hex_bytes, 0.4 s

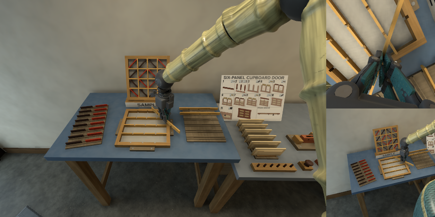R 6 538 566, 0 100 0, 78 0 62, 5. Base. Camera 603, 0 64 76, 100 0 0

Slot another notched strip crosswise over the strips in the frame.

9A24F68028167F5B9CFFF800800800
